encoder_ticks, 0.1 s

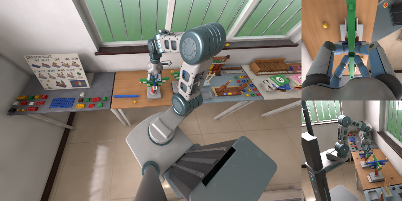R joints 82 -75 5 121 -1 54 -109, 387 -200 946, -1 1 -100, -21 98 1, 22, tips 0 -21 156, 20 0 156, 0 20 156, -20 0 156. Torso joints 577. Base. Head -36 61. Camera -9 125 1531, 39 -29 -88, -59 -80 0
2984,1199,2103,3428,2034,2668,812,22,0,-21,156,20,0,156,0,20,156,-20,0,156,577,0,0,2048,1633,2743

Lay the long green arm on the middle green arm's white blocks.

2983,1200,2102,3428,2035,2671,813,7,0,-5,147,-5,1,142,0,-4,141,5,1,142,576,0,0,2048,1634,2743
